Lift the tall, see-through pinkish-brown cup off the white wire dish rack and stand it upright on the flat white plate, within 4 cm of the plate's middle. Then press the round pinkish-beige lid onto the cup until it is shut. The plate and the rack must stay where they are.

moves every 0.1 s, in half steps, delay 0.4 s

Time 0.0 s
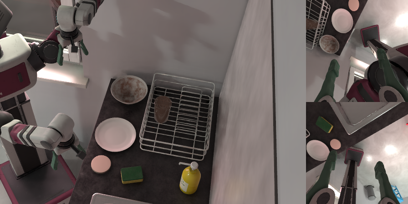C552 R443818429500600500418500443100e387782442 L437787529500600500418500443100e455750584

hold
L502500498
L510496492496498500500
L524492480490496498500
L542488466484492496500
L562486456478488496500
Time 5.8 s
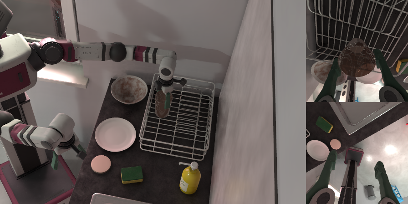C552 R443818429500600500418500443100e387781442 L536852537500600500533500406085e481802560

L406492458
L402498456
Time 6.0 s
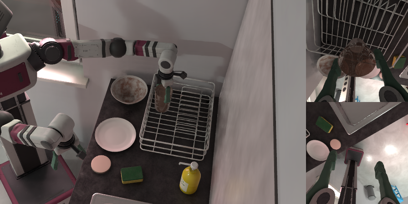C552 R443818429500600500418500443100e387781442 L533842536501600500533500406085e481797563

L402502456
L404506456
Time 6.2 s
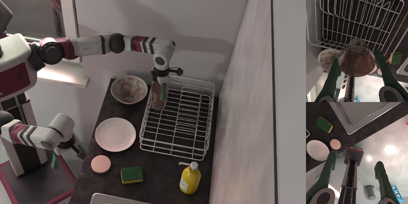C552 R443818429500600500418500443100e387781442 L525838532502600500534500406085e479796568

L408518456
L412534458
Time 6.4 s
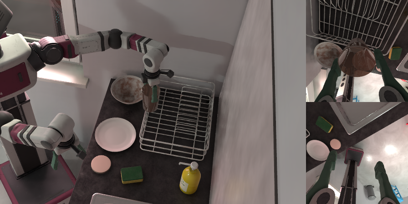C552 R443818429500600500418500443100e387781442 L514838528502600500534500406085e477795573

L422552464
L434570468
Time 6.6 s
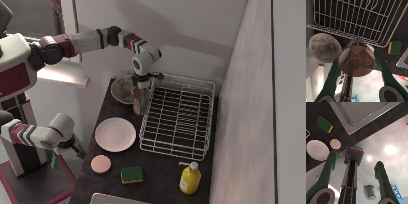C552 R443818429500600500418500443100e387781442 L504838523502600500534500406085e476794574

L448584476
L460588482
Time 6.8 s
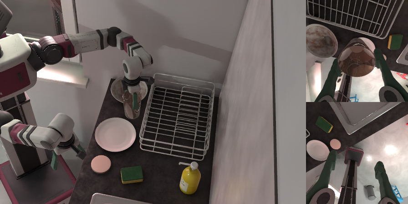C552 R443818429500600500418500443100e387781442 L494842518501600500534500406085e476798574

L472572486
L480550490
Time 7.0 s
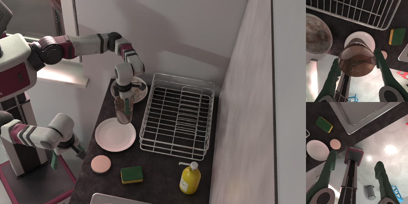C552 R443818429500600500418500443100e387781442 L486849515501600500534500406085e476807572

L490524496
L496506500
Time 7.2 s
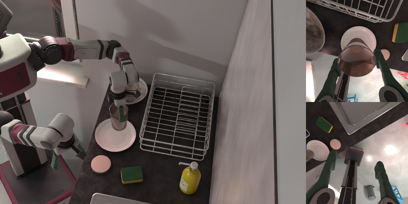C552 R443818429500600500418500443100e387781442 L482859513500600500534500406085e473817570

hold
L500500500
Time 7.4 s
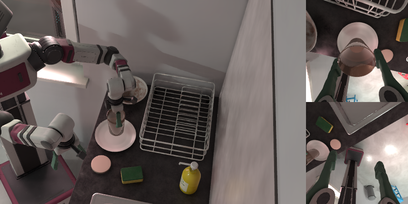C552 R443818429500600500418500443100e387781442 L480865512500600500534500406085e471823569

L500502500
L500516500
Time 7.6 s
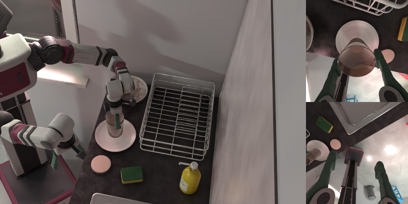C552 R443818429500600500418500443100e387781442 L479866512500600500534500406085e470823569

L500532500
L500530500
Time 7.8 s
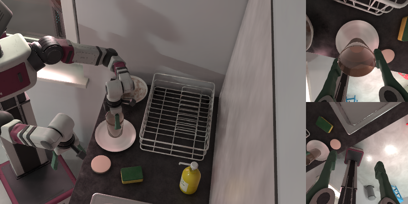C552 R443818429500600500418500443100e387781442 L479866512500600500534500406085e470823569

L500520500500502500514
L498510500
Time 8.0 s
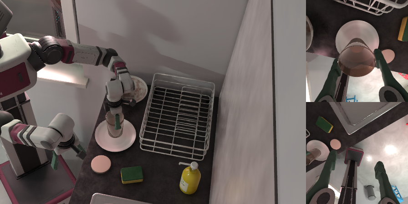C552 R443818429500600500418500443100e387781442 L480868512500600500534500406085e470824569

L498502500500500500500
hold
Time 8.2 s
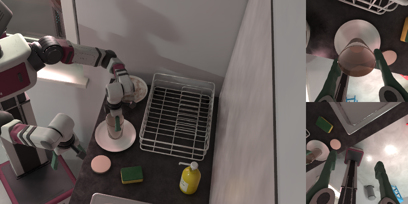C552 R443818429500600500418500443100e387781442 L480872512500600500534500406085e468827569

L500500500
hold
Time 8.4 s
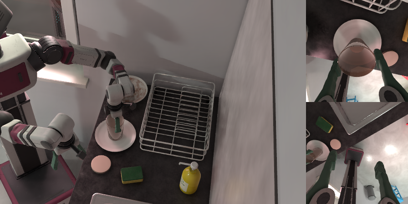C552 R443818429500600500418500443100e387781442 L479873512500600500533500406085e468828569

hold
hold
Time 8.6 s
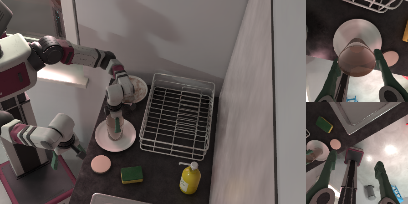C552 R443818429500600500418500443100e387781442 L479873512500600500534500406088e468828569

hold
hold
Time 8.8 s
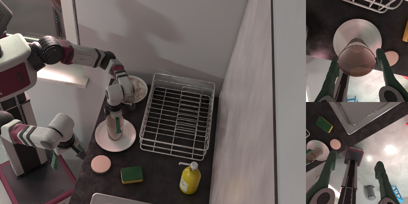C552 R443818429500600500418500443100e387781442 L479873512500600500533500406099e468828569

L500472500
L498446494
L488444470500496502500
L478456444496492504500
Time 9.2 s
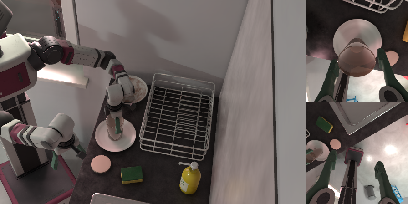C552 R443818429500600500418500443100e387781442 L479873512500600500534500406099e468828569

L470476418488490506500
L466494402480488508500
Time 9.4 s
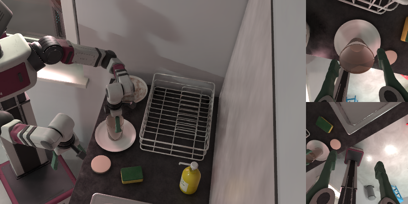C552 R443818429500600500418500443100e387781442 L479867511500600500534500406099e470824569

L464508396480486510500
L464520404484486510500
